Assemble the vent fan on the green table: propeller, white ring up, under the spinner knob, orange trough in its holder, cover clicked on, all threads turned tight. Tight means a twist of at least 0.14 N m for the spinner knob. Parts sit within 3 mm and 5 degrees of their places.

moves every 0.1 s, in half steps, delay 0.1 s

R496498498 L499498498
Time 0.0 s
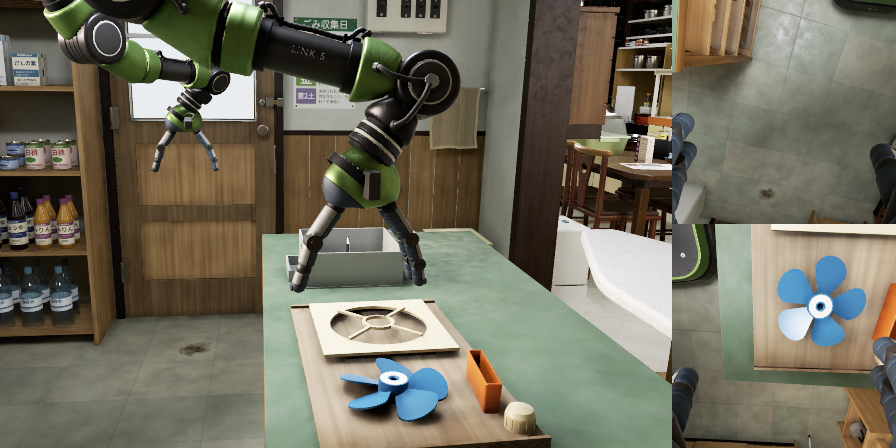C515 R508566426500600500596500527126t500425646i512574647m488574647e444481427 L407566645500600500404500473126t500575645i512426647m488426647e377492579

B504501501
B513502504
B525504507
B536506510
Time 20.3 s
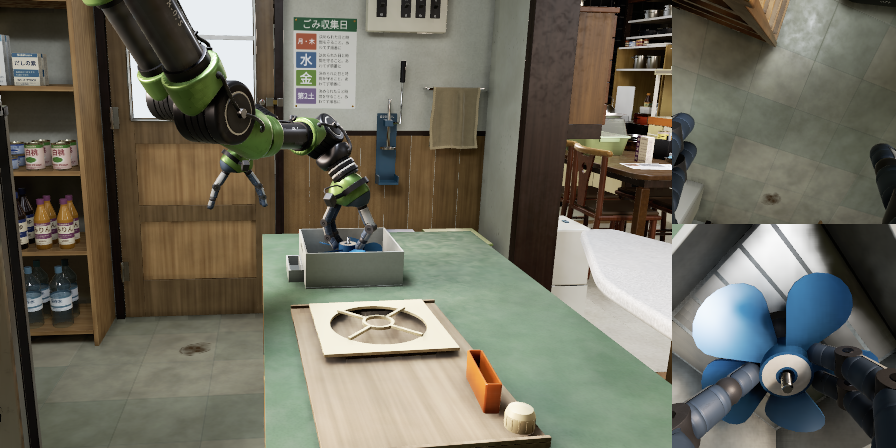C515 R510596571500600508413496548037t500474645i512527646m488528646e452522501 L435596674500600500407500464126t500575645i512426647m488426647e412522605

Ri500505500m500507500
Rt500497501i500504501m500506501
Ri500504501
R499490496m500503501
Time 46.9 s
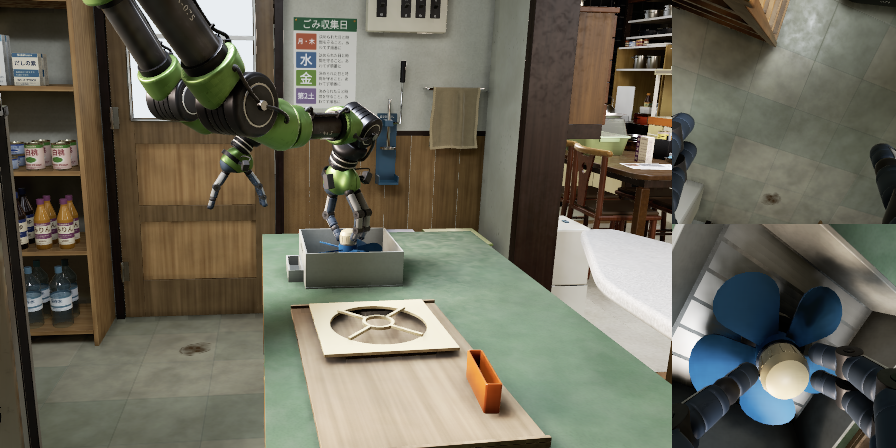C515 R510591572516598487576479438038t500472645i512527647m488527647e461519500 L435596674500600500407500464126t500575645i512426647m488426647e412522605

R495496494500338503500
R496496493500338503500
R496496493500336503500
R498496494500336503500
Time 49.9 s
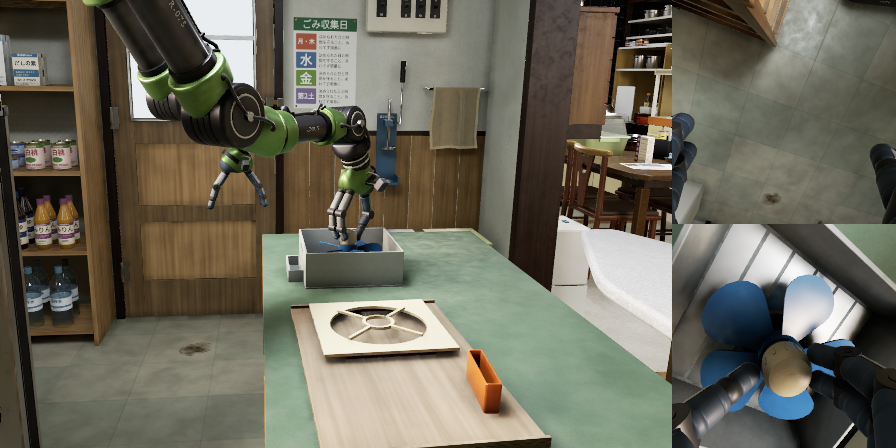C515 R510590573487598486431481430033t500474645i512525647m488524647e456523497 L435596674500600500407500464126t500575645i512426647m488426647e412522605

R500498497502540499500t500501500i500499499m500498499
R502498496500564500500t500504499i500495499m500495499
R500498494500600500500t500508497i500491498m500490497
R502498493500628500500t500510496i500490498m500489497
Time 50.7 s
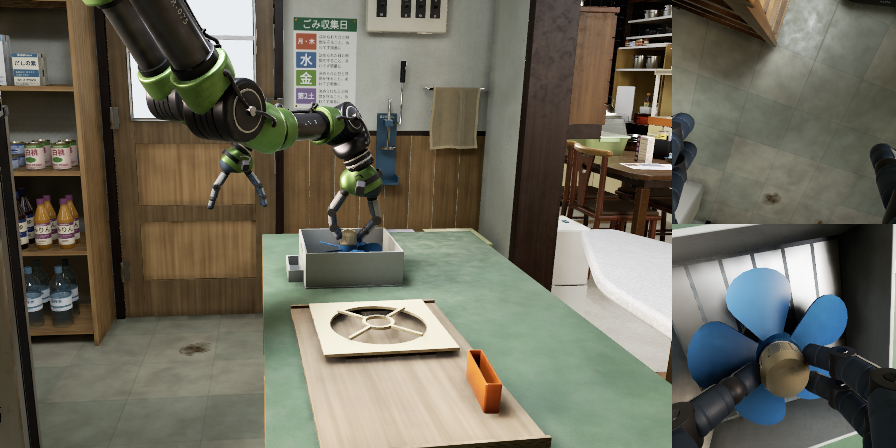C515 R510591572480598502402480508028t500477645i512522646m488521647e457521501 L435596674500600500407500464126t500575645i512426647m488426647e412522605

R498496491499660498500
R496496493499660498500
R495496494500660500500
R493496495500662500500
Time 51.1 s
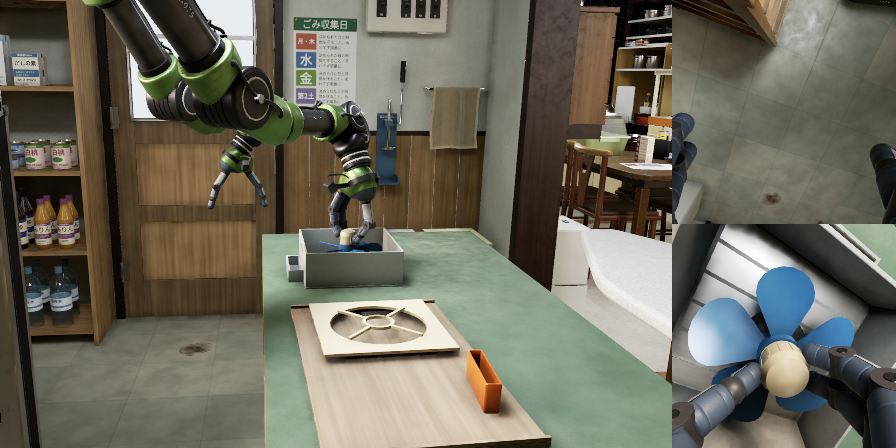C515 R510591572488598516442480579027t500477644i512522646m488521647e460516505 L435596674500600500407500464126t500575645i512426647m488426647e412522605

R493496495498660501500
R492496497498660501500
R493496498500660503500
R493496498500660503500
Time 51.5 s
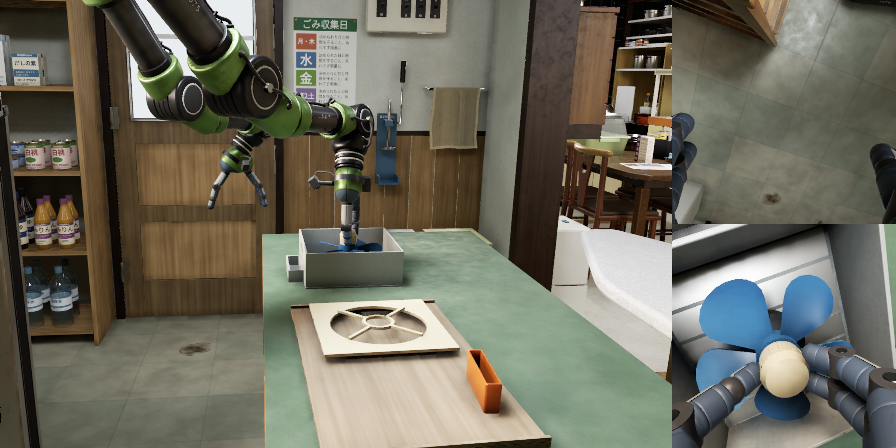C515 R510591572505598520522480595027t500477644i512522646m488521647e463512508 L435596674500600500407500464126t500575645i512426647m488426647e412522605

R493496501501660502500
R494496502501662502500
R494496502501662502500
R495496504501662502500
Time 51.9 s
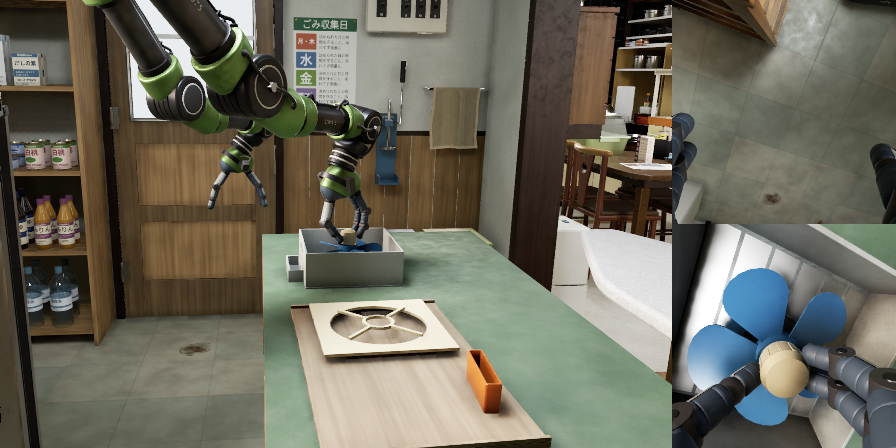C515 R509591572518598510586480546027t500477644i512522646m488521647e464513506 L435596674500600500407500464126t500575645i512426647m488426647e412522605

R498498504501660502500
R498496504501660502500
R500496503501660502500
R500496503501662502500
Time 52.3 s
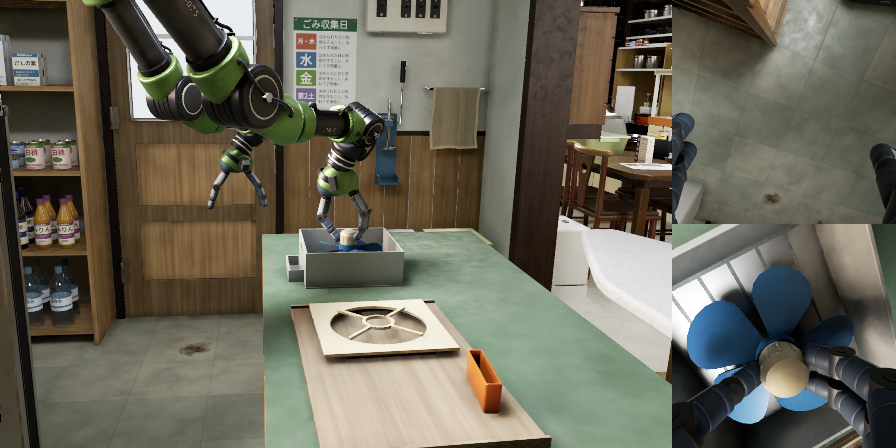C515 R509591572519598493592480465027t500477644i512522646m488521647e463517502 L435596674500600500407500464126t500575645i512426647m488426647e412522605

R501496502503662500500
R504496502503660500500
R503496500503660500500
R504496499503654500500
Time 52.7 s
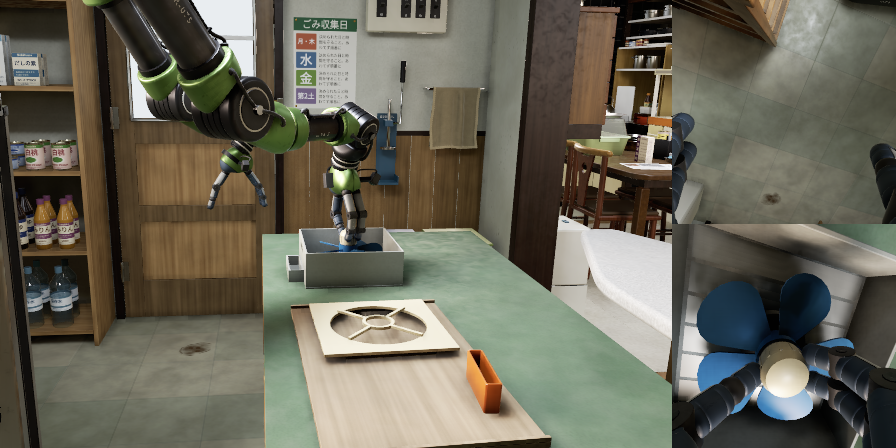C515 R510591573507598481534480408027t500477644i512522646m488521647e460521498 L435596674500600500407500464126t500575645i512426647m488426647e412522605

R503496500504624499500
R503496500503588497500
R502496499502550499500
hold
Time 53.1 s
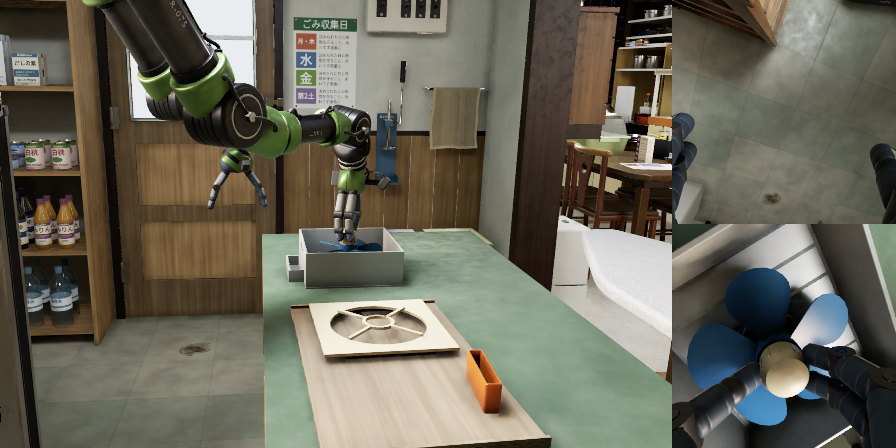C515 R510591573493598482465481408027t500477644i512522646m488521647e457523496 L435596674500600500407500464126t500575645i512426647m488426647e412522605

hold
hold
hold
hold
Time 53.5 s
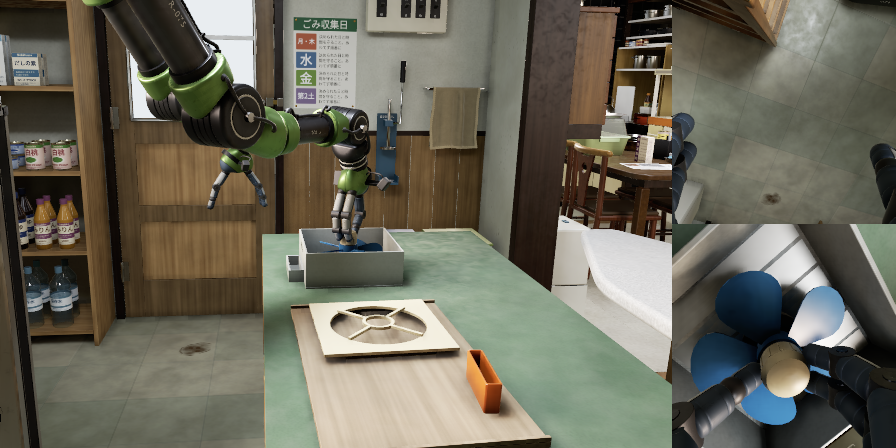C515 R510591573491598483455481413027t500477644i512522646m488521647e457523497 L435596674500600500407500464126t500575645i512426647m488426647e412522605

R499496498500496500500t500505499i500495499m500495499
R499496498500490500500t500499500i500499500m500499500
R499496498500472500500t500498500i500501500m500501500
R497498497500446500500t500497500i500503500m500503500
R496498495500408500500t500497500i500503500m500503500
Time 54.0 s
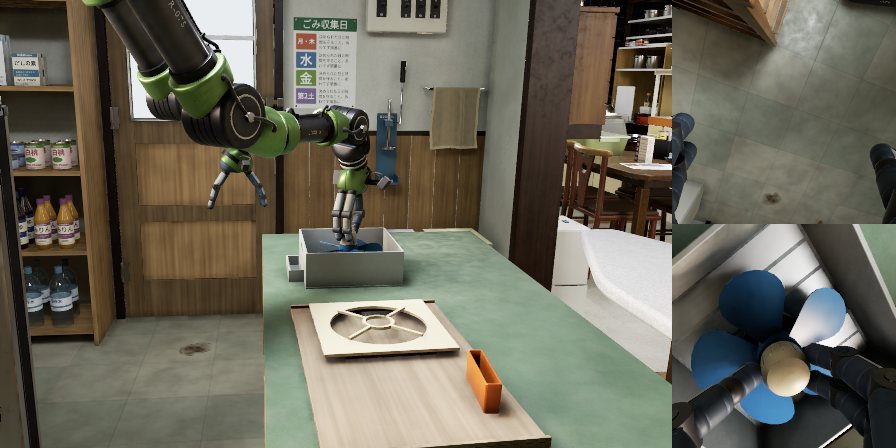C515 R510590573494598482465481408032t500475645i512525647m488524647e457523497 L435596674500600500407500464126t500575645i512426647m488426647e412522605

R495498494498374501500t500499500
R493498495498352501500t500499500i500502500m500503500
R495498497501342502500t500499500
R493498498501338502500m500502499
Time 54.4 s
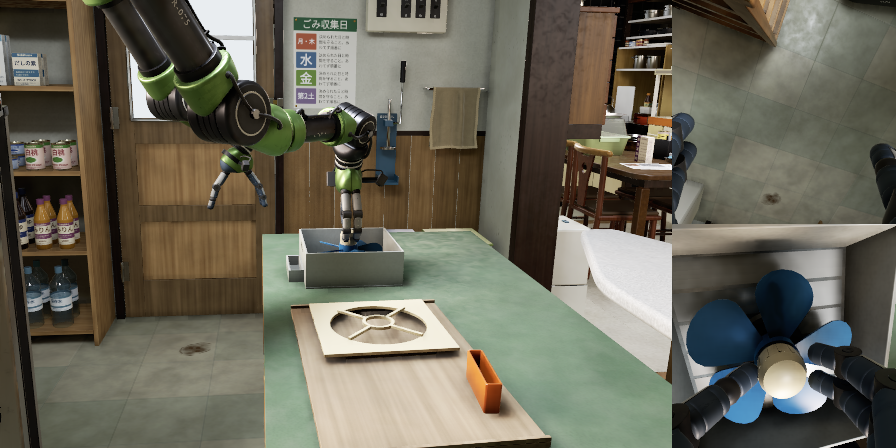C515 R510591572505598480523479405037t500473645i512527647m488526647e459522497 L435596674500600500407500464126t500575645i512426647m488426647e412522605

R495498497501336502500
R496496495501336502500
R496498495500336503500
R498498494500338503500
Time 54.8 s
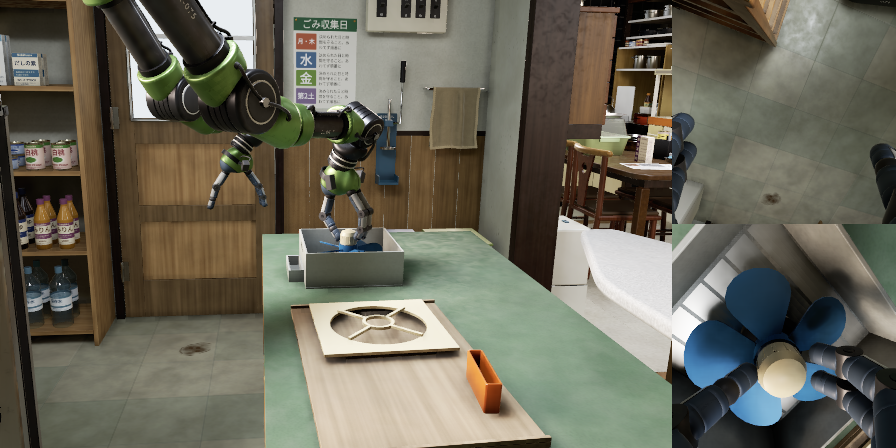C515 R510591572520598493592479466038t500472645i512527647m488527646e463517502 L435596674500600500407500464126t500575645i512426647m488426647e412522605

R496498495500338503500
R496496493500338503500
R498496491498338501500t500501500
R499496493498336501500
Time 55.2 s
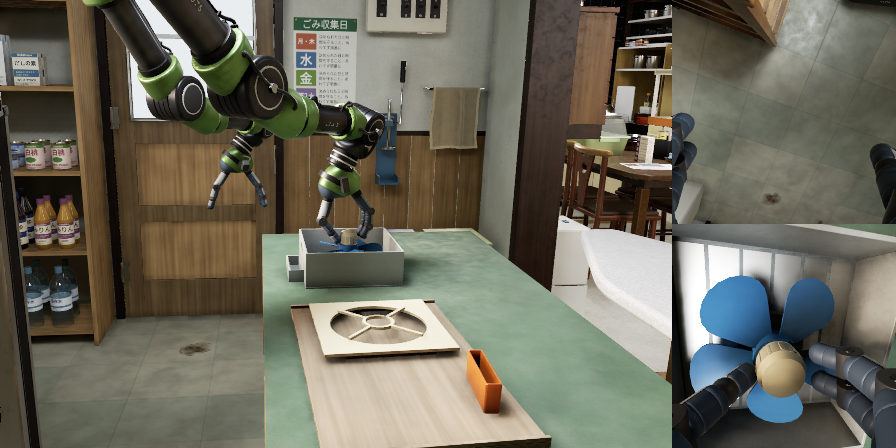C515 R510591572519598508590480538038t500472645i512527647m488528646e465513506 L435596674500600500407500464126t500575645i512426647m488426647e412522605

R499496493498336501500
R500496494497336500500
R500496494497338500500
R502498496497338500500
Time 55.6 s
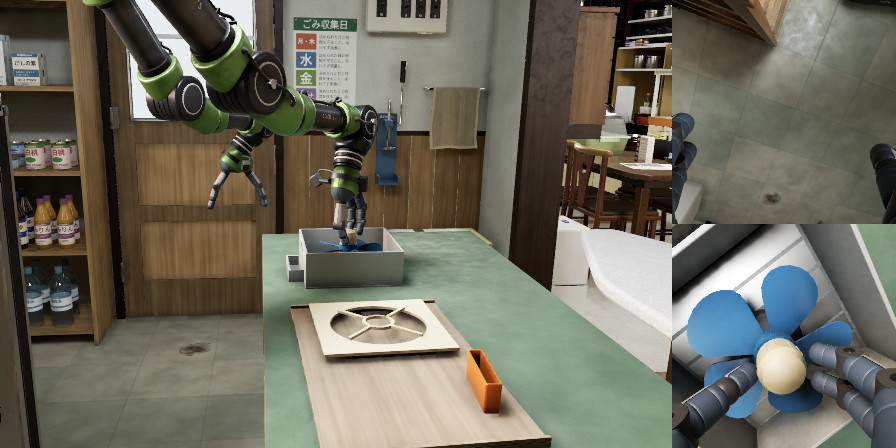C515 R511590572504598520519480596038t500473645i512527647m488528646e463511508 L435596674500600500407500464126t500575645i512426647m488426647e412522605

R502498496497338500500t500499500
R503498497497336500500
R503498497499336498500
R500498497499336498500
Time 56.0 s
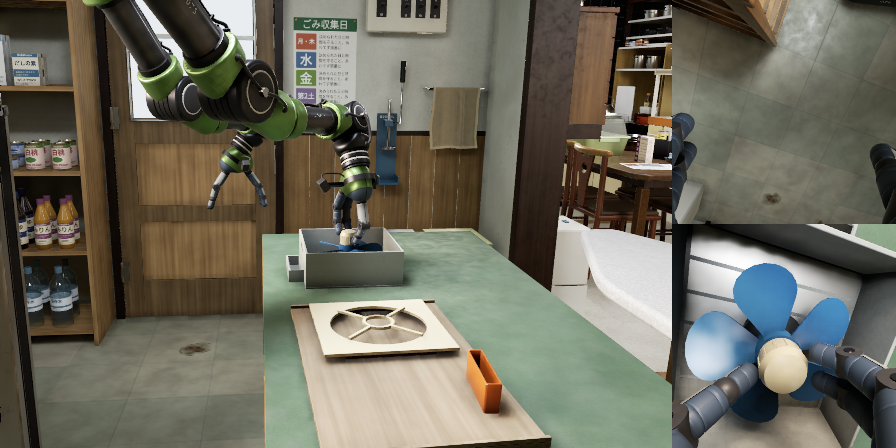C515 R511590572489598517448480583038t500472645i512527647m488528646e461514507 L435596674500600500407500464126t500575645i512426647m488426647e412522605

R502498499500336497500
R500498500500336497500
R500498500500338497500
R500498500500338497500
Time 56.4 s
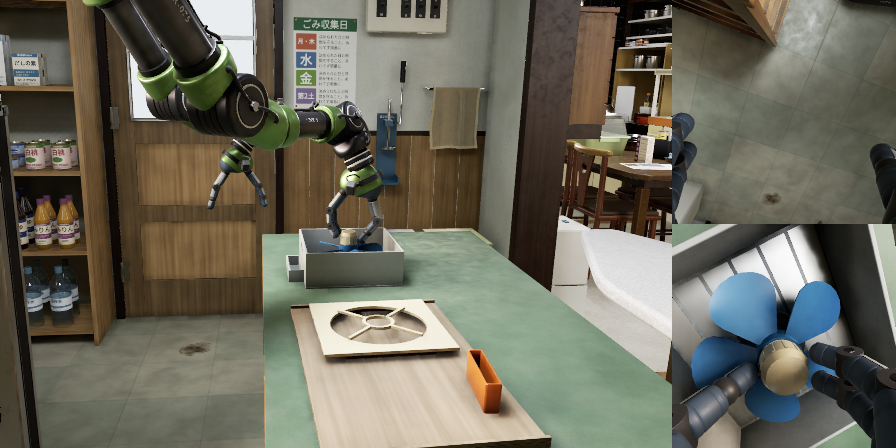C515 R510591572480598503403480513039t500472645i512527647m488528646e457520502 L435596674500600500407500464126t500575645i512426647m488426647e412522605

R500498500500344497500
R501498502502374496500
R503496500502412496500
R502496499502450499500
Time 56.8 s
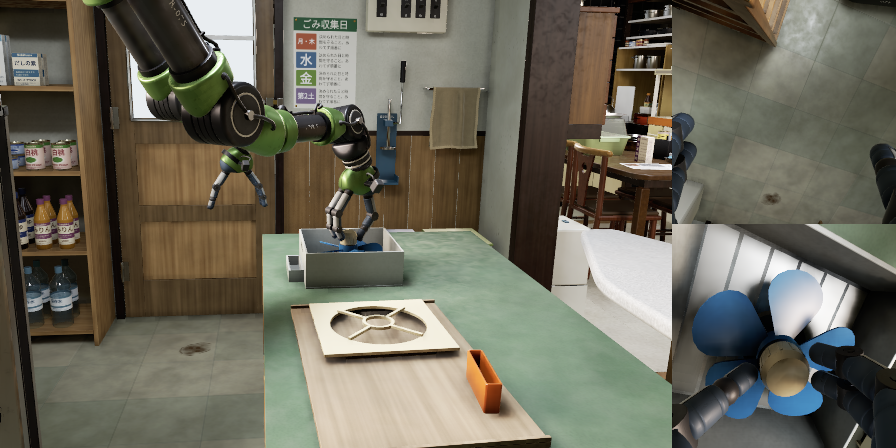C515 R510590573485598488422480441039t500472645i512527647m488528646e456523498 L435596674500600500407500464126t500575645i512426647m488426647e412522605

hold
hold
hold
hold
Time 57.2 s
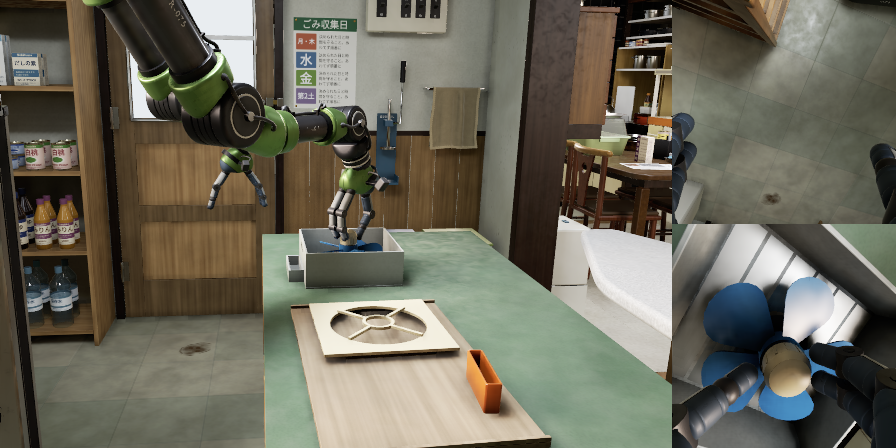C515 R511590573487598486432481430039t500472645i512527647m488528646e456523497 L435596674500600500407500464126t500575645i512426647m488426647e412522605

hold
R497500497500502500500t500504500i500494499m500496500
R497500497500506500500
R497500497500510500500t500504501i500494500m500496501
R500498497502518499500t500504501i500501500m500496500
R500498497502538499500t500501500i500499500m500499500
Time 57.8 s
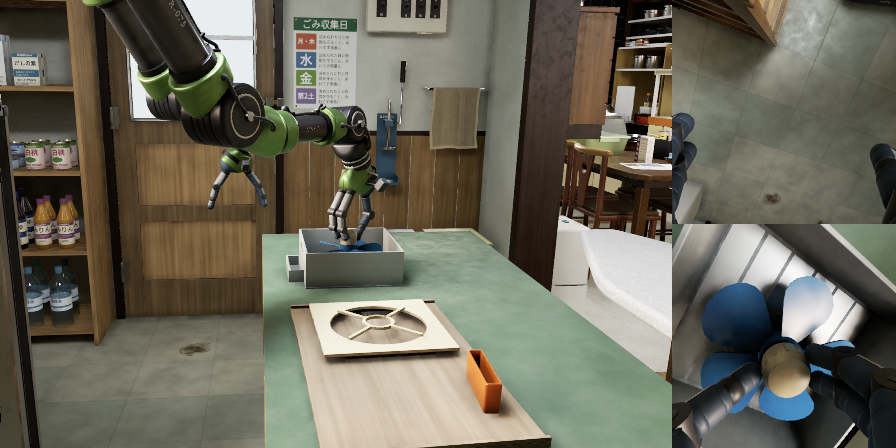C515 R511590573486598486430481431032t500475645i512523647m488525647e456523497 L435596674500600500407500464126t500575645i512426647m488426647e412522605

R500498494500564500500t500502499i500497499m500497499
R500498494500600500500t500505498i500493498m500494498
R501498492500628500500t500507498m500493498
R501498492500648500500t500508498i500494499m500493498
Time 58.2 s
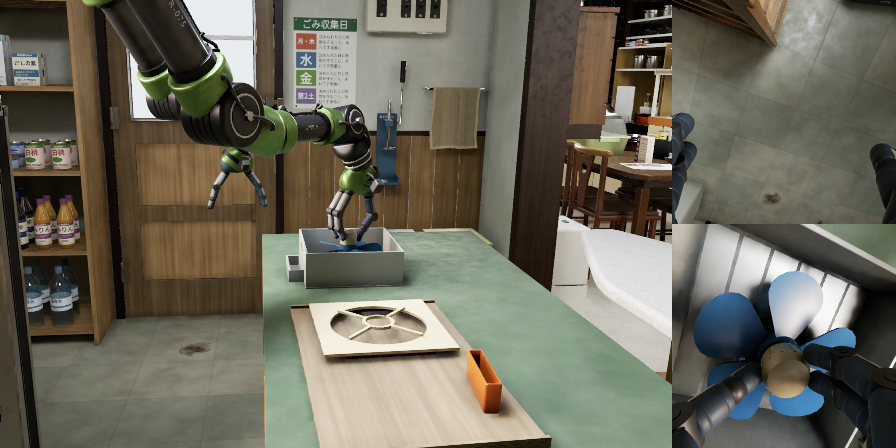C515 R511591572482598492410480461029t500477645i512522646m488524646e456522499 L435596674500600500407500464126t500575645i512426647m488426647e412522605

R501498492500656500500i500494499
R499498493499660498500i500495499
R498498491499660498500i500494499
R496498493499660498500t500509497i500493498m500492498
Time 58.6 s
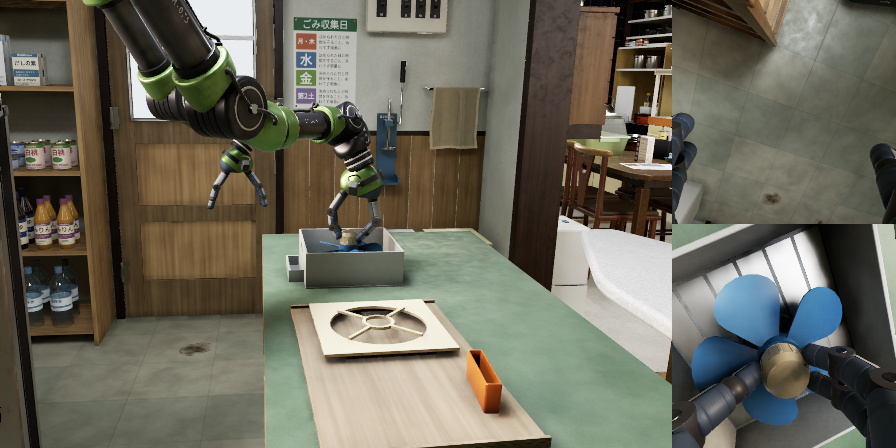C515 R510591572481598508410480539028t500477645i512521646m488523646e458519503 L435596674500600500407500464126t500575645i512426647m488426647e412522605

R496498493499660498500t500510497i500492498m500491498
R495498494499662498500
R495498494498662501500
R495498497498662501500
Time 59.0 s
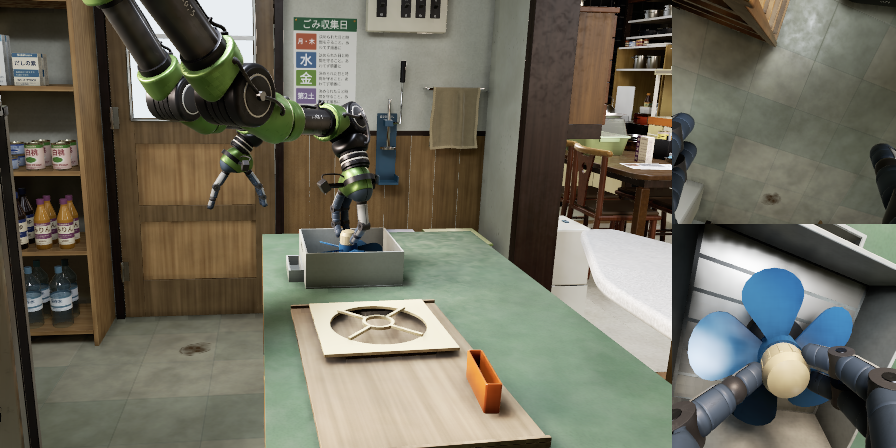C515 R510591572492598518460480590027t500478645i512521647m488523646e460515506 L435596674500600500407500464126t500575645i512426647m488426647e412522605

R495498497498660501500
R496498498498660501500
R494498500501660502500
R496498501501662502500
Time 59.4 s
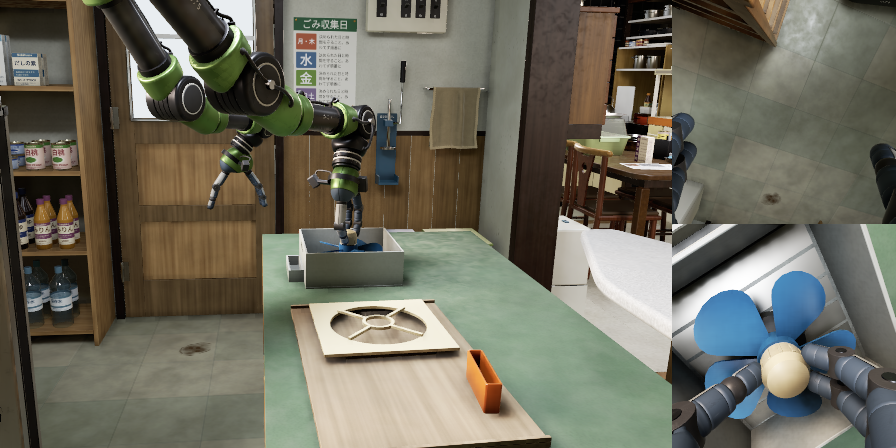C515 R509591572509598518541480589027t500478645i512521647m488523647e464511508 L435596674500600500407500464126t500575645i512426647m488426647e412522605

R496498501501662502500
R498498501501662502500
R498498501503662503500
R500498503504662502500
